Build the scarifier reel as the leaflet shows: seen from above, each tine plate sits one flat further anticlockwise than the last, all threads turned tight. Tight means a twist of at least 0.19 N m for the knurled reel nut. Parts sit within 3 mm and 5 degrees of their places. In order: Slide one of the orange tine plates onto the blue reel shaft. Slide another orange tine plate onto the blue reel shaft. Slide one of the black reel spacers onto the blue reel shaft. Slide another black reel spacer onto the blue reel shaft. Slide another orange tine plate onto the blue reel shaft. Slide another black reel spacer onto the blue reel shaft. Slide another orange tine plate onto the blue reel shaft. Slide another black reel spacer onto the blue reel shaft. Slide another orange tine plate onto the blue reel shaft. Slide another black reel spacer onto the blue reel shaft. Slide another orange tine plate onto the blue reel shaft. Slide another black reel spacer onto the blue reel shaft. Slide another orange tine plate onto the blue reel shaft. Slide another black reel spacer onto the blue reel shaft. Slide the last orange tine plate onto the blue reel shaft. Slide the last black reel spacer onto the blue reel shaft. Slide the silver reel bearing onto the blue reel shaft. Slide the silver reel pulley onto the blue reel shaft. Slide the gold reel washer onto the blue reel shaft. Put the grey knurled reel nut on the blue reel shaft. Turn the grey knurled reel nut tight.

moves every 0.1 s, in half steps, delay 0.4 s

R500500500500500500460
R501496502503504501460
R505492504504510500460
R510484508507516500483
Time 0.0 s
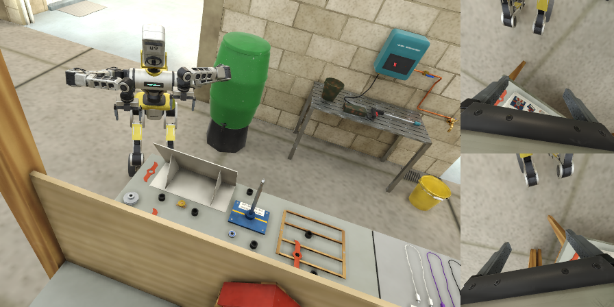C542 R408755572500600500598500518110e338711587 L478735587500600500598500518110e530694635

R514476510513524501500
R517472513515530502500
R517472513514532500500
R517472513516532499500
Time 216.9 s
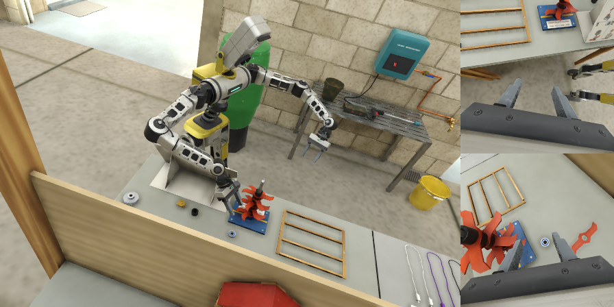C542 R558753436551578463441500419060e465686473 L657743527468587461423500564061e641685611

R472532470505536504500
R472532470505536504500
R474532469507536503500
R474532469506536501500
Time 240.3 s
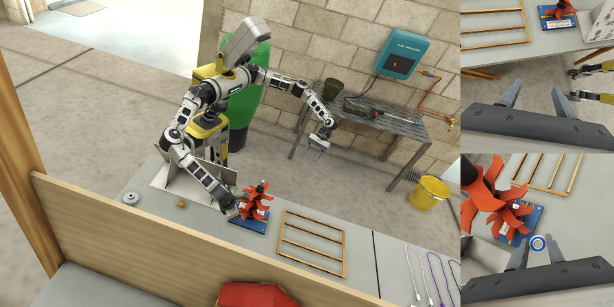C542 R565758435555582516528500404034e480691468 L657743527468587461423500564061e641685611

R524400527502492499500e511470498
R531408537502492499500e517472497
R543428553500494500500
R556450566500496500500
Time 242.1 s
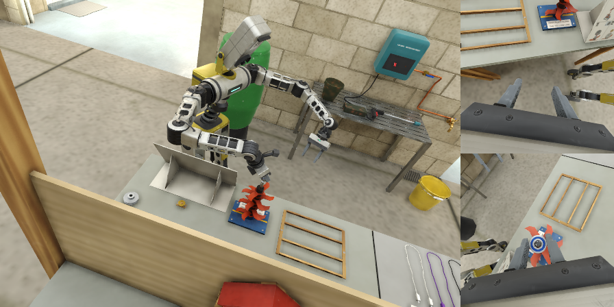C542 R585718460552582523540500408034e487678466 L657743527468587461423500564061e641685611

R500522500
R500526500
R500536500
R500542500
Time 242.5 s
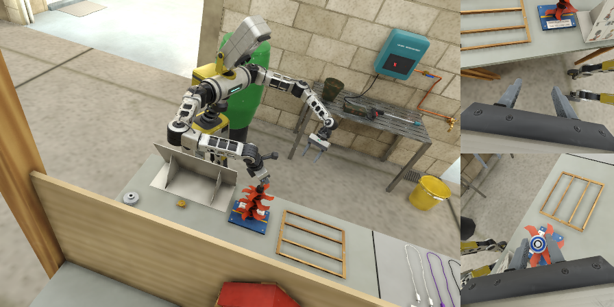C542 R585723460552582523540500408034e487680466 L657743527468587461423500563061e641685611

R500534500
R500522500
R500510500
hold
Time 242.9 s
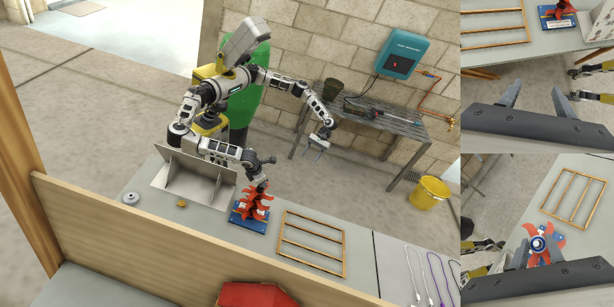C542 R585730460552582523540500408034e487682466 L657743527468587461423500564061e641685611

hold
R500500500500500500526
hold
hold
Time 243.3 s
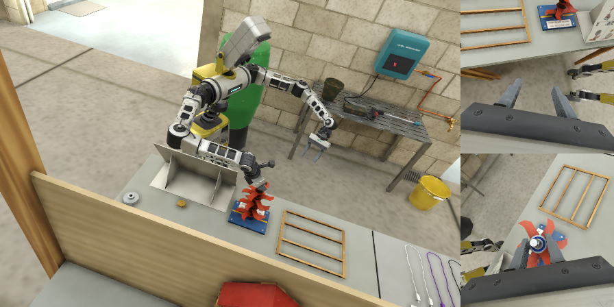C542 R585734460553582523540500408034e487683466 L657743527468587461423500564061e641685611

hold
hold
hold
R483494492e484490501
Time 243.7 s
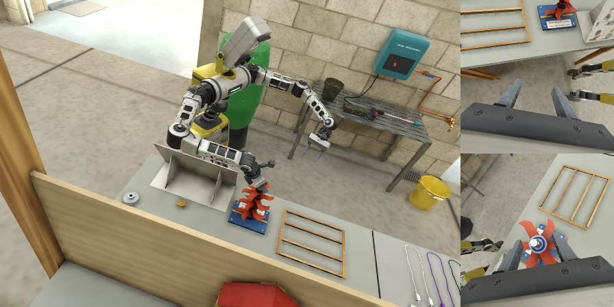C542 R585734460553582523540500408060e487683466 L657743527468587461423500564061e641685611

R462488484
R432486479
R411490478
R400506487500498500500
R398522500500496500500
R398528507500496500500
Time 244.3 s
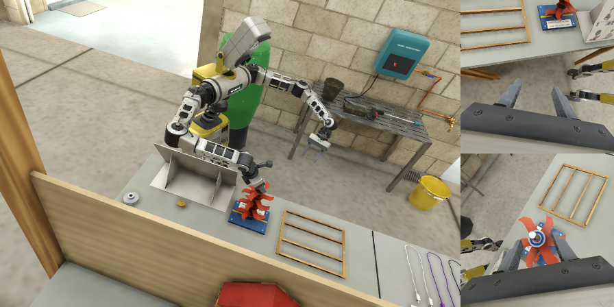C542 R581733458553582523540500408060e483682467 L657743527468587461423500564061e641685611

R397530508501496502500
R398532510501494502500
R398534510
R399534509500496500500
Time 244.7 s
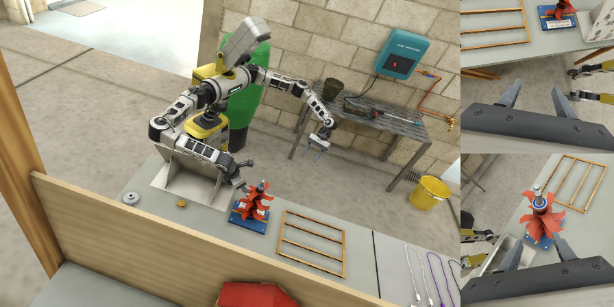C542 R560734456553582523541500409060e465683473 L657743527468587461423500564061e641685611

R399534509500496500500
R398532510501496502500e449496551
R398532510501496502500e455500552
R399532509500496500500
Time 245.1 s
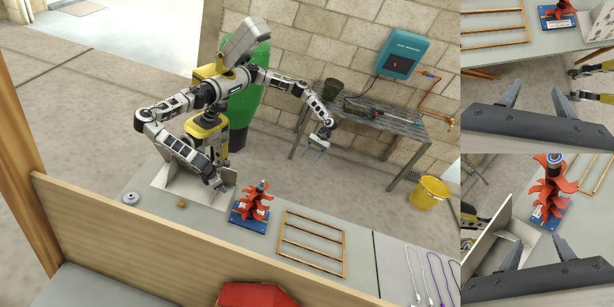C542 R537741458552582525544500410060e449682483 L657743527468587461423500564061e641685611

R399534509500496500500
R398534510500494500500
R398532510
R399532509501496502500e481504533
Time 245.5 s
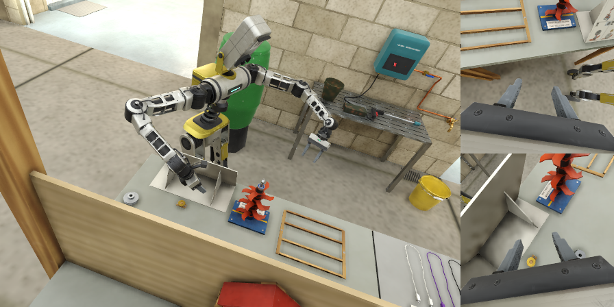C542 R514748461551582526546500411060e438681495 L657743527468587461423500564061e641685611

R399532509501496502500
R399534509500496500500
R398534510500496500500
R398532510498496501500
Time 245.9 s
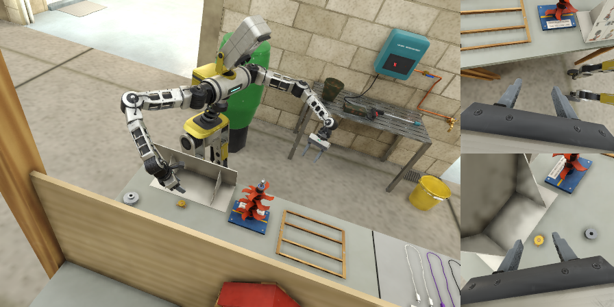C542 R492755463550582528549500413060e432679505 L657743527468587461423500564061e641685611

R399532509499494503500e497516507 Le500502500
R399532509
R401534508500496500500
R414542507500496500500
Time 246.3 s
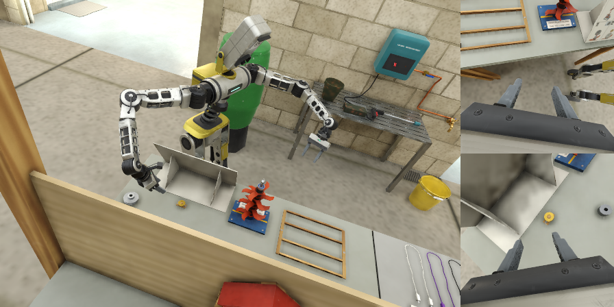C542 R469763466550581530551500414060e429681510 L657743527468587461423500564061e641685611

R437548504
R463542502e510544489
R486532500e507536503
R497518502e502520503
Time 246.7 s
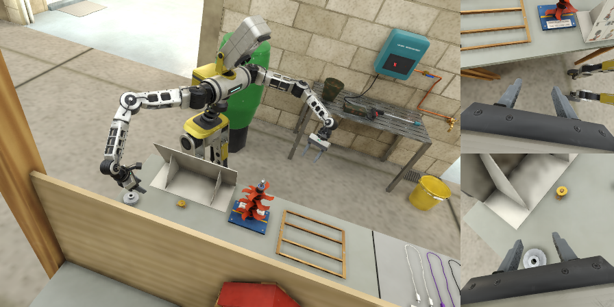C542 R446770468549582531554500416060e429685510 L657743527468587461423500564061e641685611

hold
hold
hold
R499512498
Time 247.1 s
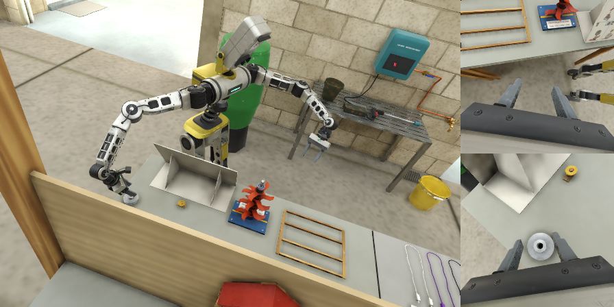C542 R437779469548582532555500417060e432694508 L657742527468587461423500564061e641685611

R498522497e508524497
R498530497e510542501
R497536499e514554503
R497532499e514546503
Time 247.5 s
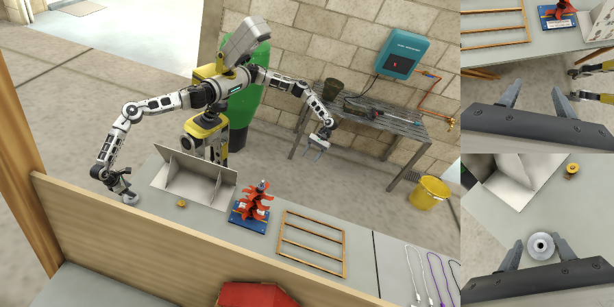C542 R437780469548582532555500417060e432695508 L657743527468587461423500564061e641685611

R500520500e509530504
R500510500
hold
hold
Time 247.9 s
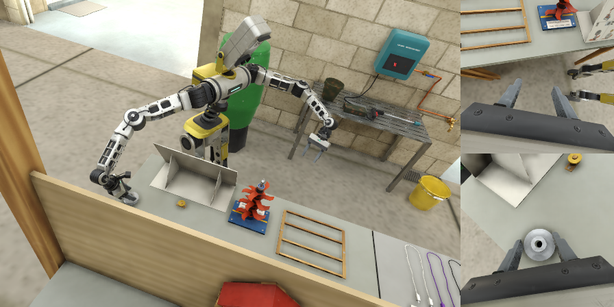C542 R437787468548582532555500417060e434703508 L657743527468587461423500564061e641685611

hold
R500500500500498500460
R500500500500498500460
R500500500500500500460
R500500500500500500490
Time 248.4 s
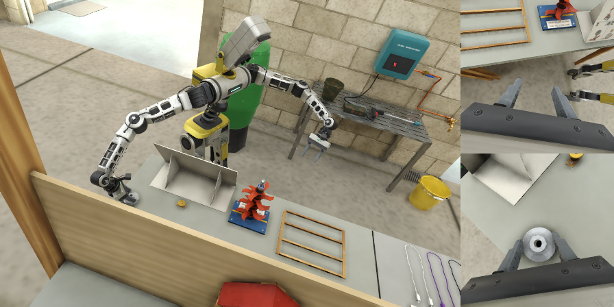C542 R437789468548582532555500417060e435707508 L657743527468587461423500564061e641685611

R500500500500500500490
R500500500500500500490
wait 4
R500480500e491492515
R506460499e483484525
R526442500e475468532
R547430499e474460533
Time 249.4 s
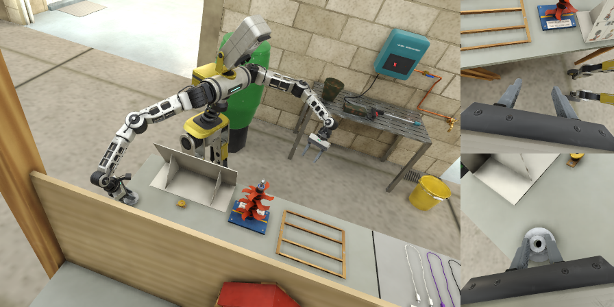C542 R437789468548582532556500417030e436707508 L657743527468587461423500564061e641685611

R569434497
R585444496
R592450496e491470508
R594452495
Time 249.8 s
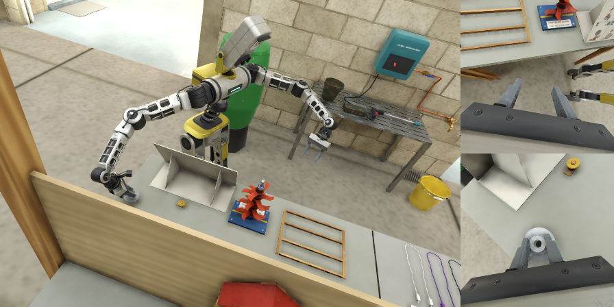C542 R439781468547582532556500417030e432703512 L657743527468587461423500564061e641685611

R594452495
R591452495
R591452495e505496485
R591452495
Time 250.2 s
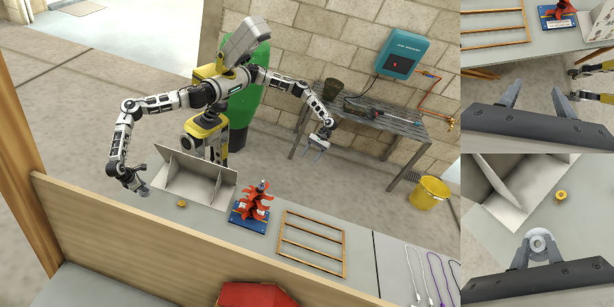C542 R456768467547582532556500417030e428696516 L657743527468587461423500564061e641685611

R591450495
R592450496
R591452497
R589452496e521496458
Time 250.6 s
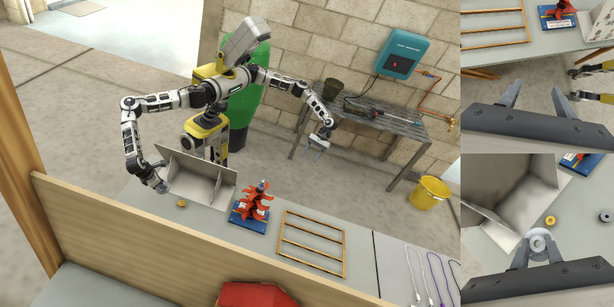C542 R477758466547582532556500417030e429693514 L657743527468587461423500564061e641685611

R591452495e527496452
R593452494e533490446
R591452495e535486447
R589452496
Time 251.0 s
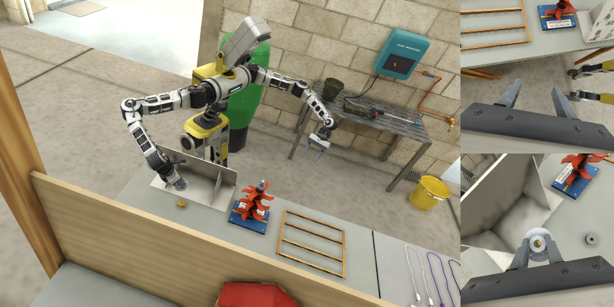C542 R497747465547582532556500417030e432690506 L657743527468587461423500564061e641685611

R591450495
R591450495
R591452495
R591452495
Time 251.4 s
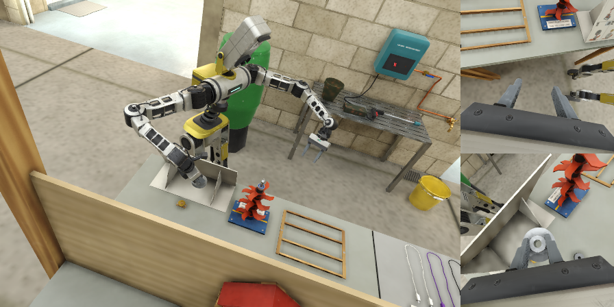C542 R518736463547582532556500417030e439688495 L657743527468587461423500564061e641685611

R592452496
R591452497
R589452496
R591454495e581462468
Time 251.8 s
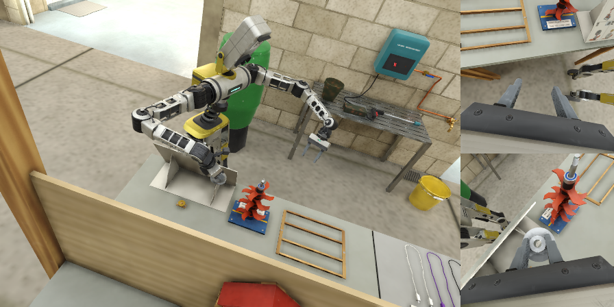C542 R538726462547582532556500417030e451683482 L657743527468587461423500563061e641685611

R596464494
R597476493
R588494494
R572510495
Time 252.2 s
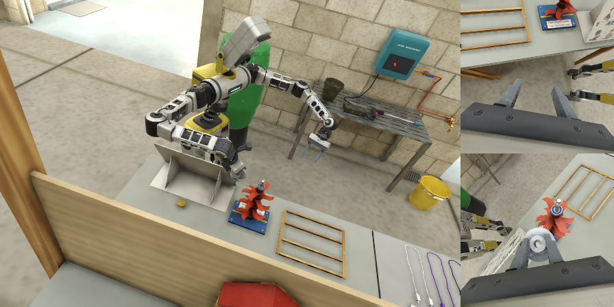C542 R558715461547582532556501417030e467677472 L657743527468587461423500563061e641685611

R541520498
R513524501
R501516502
hold
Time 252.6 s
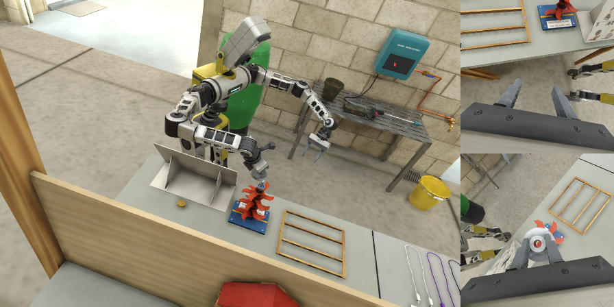C542 R579710459547582532556501417030e486671467 L657743527468587461423500563061e641685611

hold
hold
R498510501
R498520504
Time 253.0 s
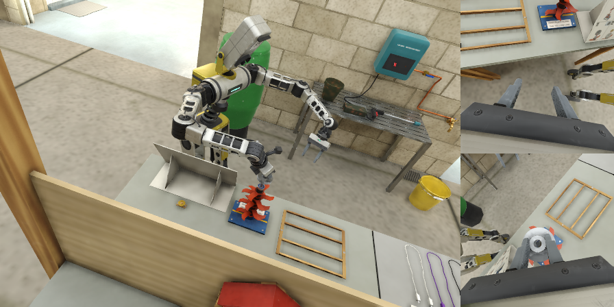C542 R585714459548582532556500417030e491672466 L657743527468587461423500564061e641685611

R498524504
R499520503
R500518500
R500520500
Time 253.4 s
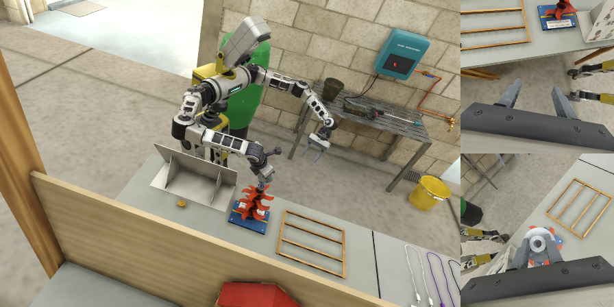C542 R585716460548582532556500417030e491672466 L657743527468587461423500564061e641685611

R500526500
R500532500
R500526500
R500518500
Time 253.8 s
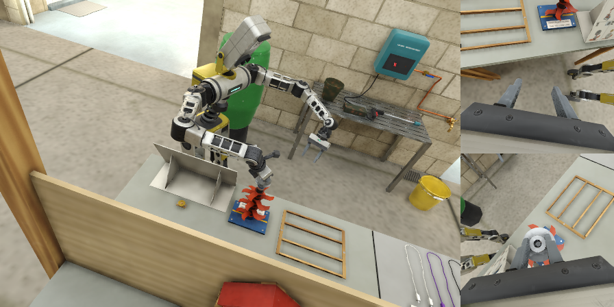C542 R585721460548582532556500417030e490674466 L657743527468587461423500564061e641685611

R500508500
hold
hold
R500500500500500500530
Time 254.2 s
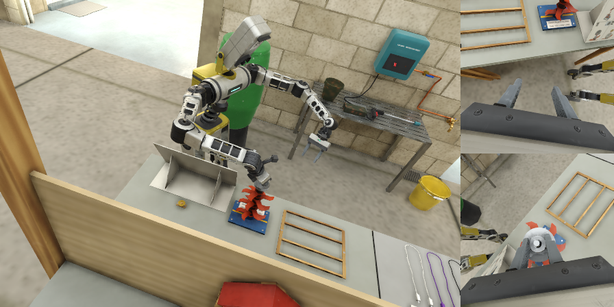C542 R585727460548582532556500417030e491676466 L657743527468587461423500564061e641685611

hold
hold
hold
hold
hold
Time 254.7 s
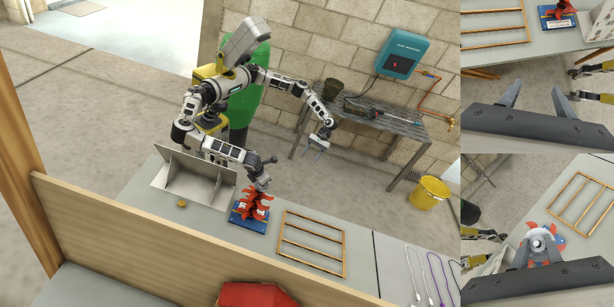C542 R585727460548582532556500417039e491676466 L657743527468587461423500564061e641685611

R485494491
R466488479
R440490469500498500500
R420500470500496500500e443500510
R409522486500494500500
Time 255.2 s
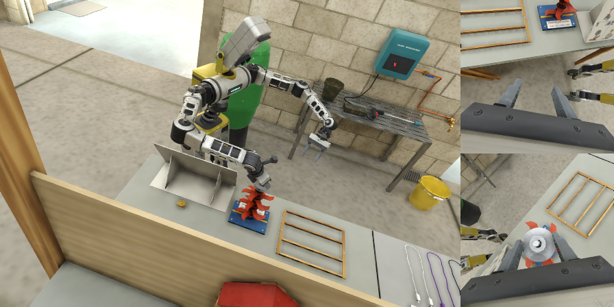C542 R585727460547582532556500417060e491676466 L657743527468587461423500564061e641685611

R409542503500490500500
R411554513500488500500
R414558517500488500500
R415560518501488502500
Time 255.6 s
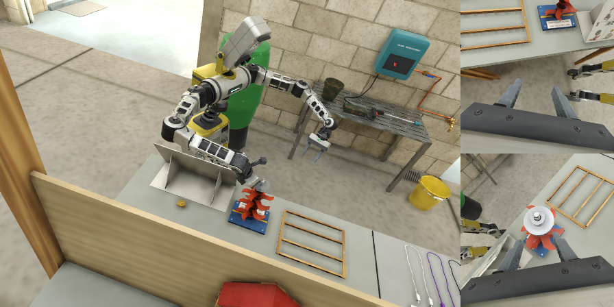C542 R570727454547582533557500418060e481676467 L657743527468587461423500564061e641685611

R414560517501488502500
R414558517500488500500
R415558518500488500500
R415558518500490500500
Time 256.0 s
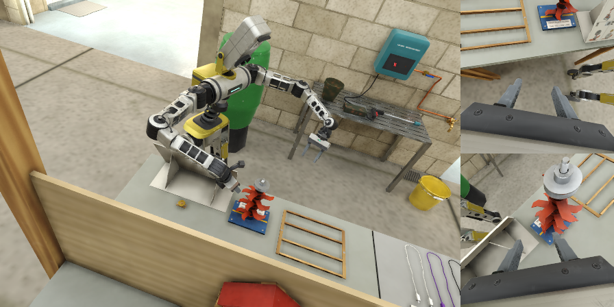C542 R550738457544582537564500423060e466681472 L657743527468587461423500564061e641685611

R414558517498490501500
R415558515499488503500
R415560515501488502500
R414558517500488500500
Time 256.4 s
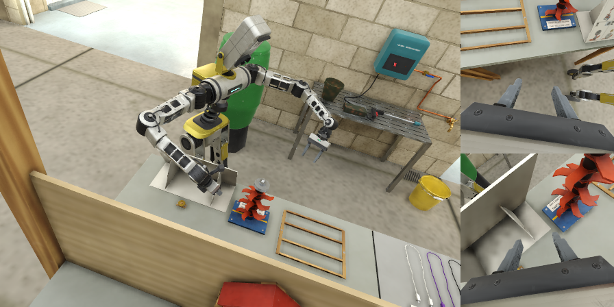C542 R531752462541582541571500429060e455683479 L657743527468587461423500564061e641685611

R416558517500488500500
R433562514500490500500
R451562509500494500500
R474550504
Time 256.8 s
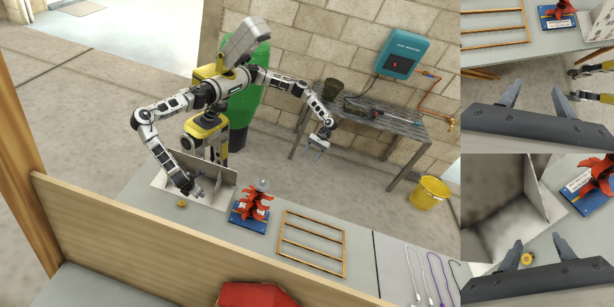C542 R512765465537582544577500436060e448684484 L657743527468587461423500564061e641685611

R491534501
R497516499
hold
R500500500
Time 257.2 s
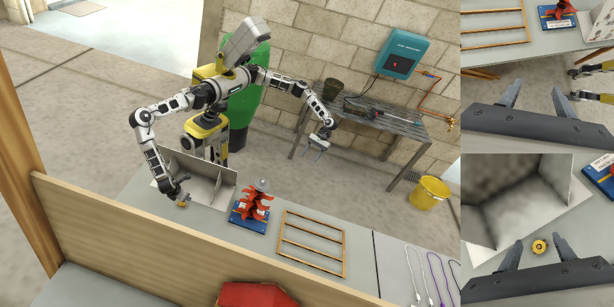C542 R499778468534582546580500440060e447684485 L657743527468587461423500564061e641685611

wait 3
R500510500
R499520498
R500530496
R499536498
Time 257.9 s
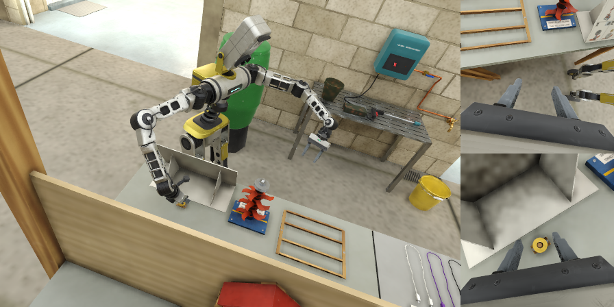C542 R498781468534582546580500441060e449684483 L657743527468587461423500564061e641685611

R500530500
R500520500
hold
hold
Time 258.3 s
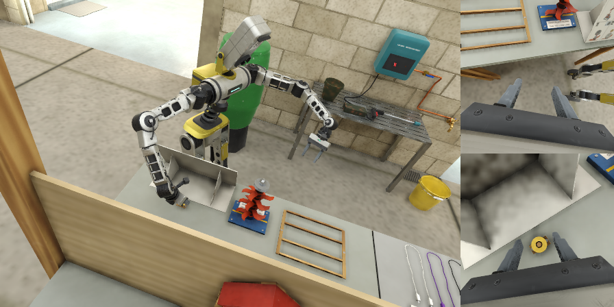C542 R498785468534582546580500441060e452685481 L657743527468587461423500564061e641685611

R500500500
hold
R500500500500500500460
R500500500500500500460
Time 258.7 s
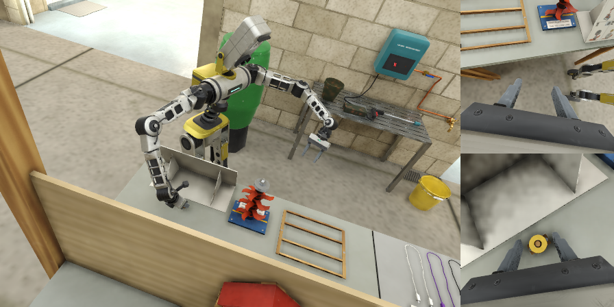C542 R498790468534582546580500441060e455687479 L657743527468587461423500564061e641685611

R500500500500500500460
R500500500500500500490
R500500500500500500490
R500500500500500500490
hold
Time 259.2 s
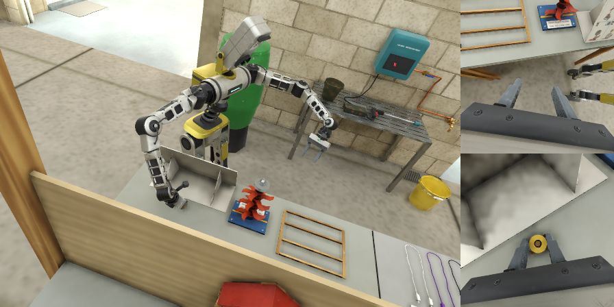C542 R498790468534582546580500441033e455687479 L657743527468587461423500564061e641685611

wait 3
R500480500
R504458500
R521436499
R541422498500502500500
R561420495501504502500
R572424495501504502500
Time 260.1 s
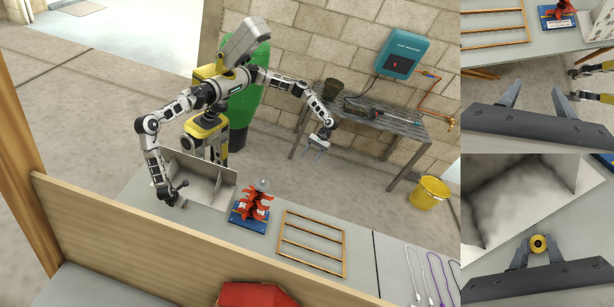C542 R498787468534582546580500440032e454686479 L657743527468587461423500564061e641685611

R578428493502506499500
R578428493502506499500
R579428495500506500500
R579430495500506500500
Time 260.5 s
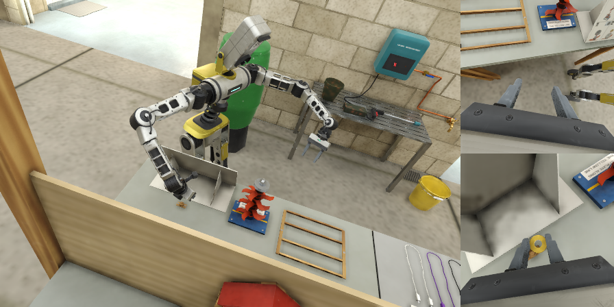C542 R508770467534582545579500439032e448684484 L657743527468587461423500564061e641685611

R579430495501506497500
R580428492501506497500
R578428493500504500500
R578428493500504500500
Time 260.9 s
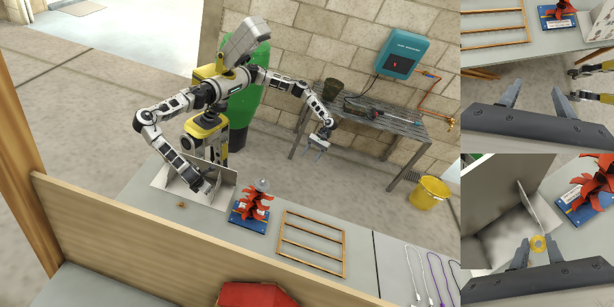C542 R526754465536582544576500435032e451683482 L657743527468587461423500564061e641685611

R579428495500506500500
R579430495500506500500
R578430493500506500500
R582432491499506498500e564476478
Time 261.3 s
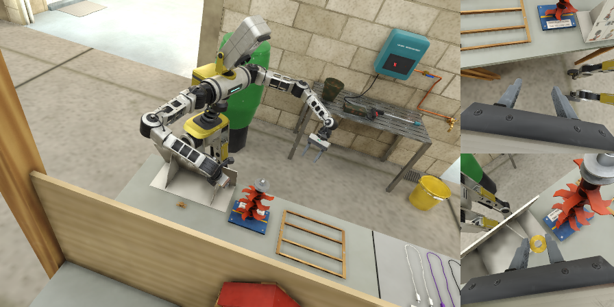C542 R543738464538582542574500433032e459683476 L657743527468587461423500564061e641685611

R587442492499504498500
R592458492500504500500
R590482493
R577504494
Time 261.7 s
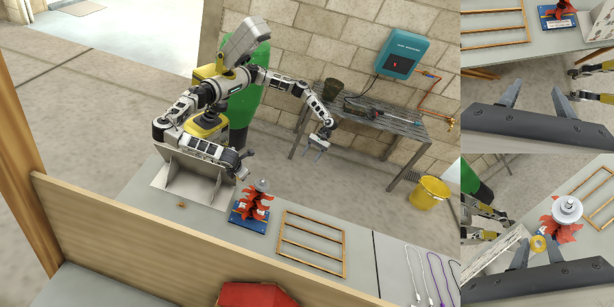C542 R561723462540582541571500429032e471681470 L657743527468587461423500563061e641685611

R546520497
R516526499
R502518499
hold
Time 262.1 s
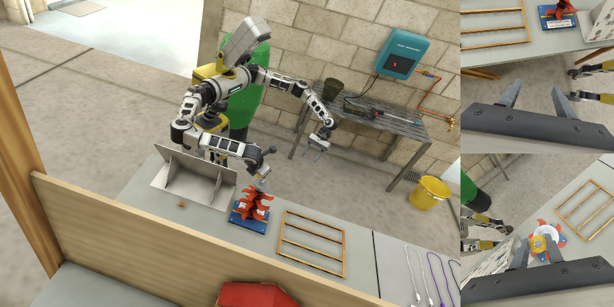C542 R581715460541582540570501428032e490677466 L657743527468587461423500563061e641685611

hold
hold
R498510501
R498520501
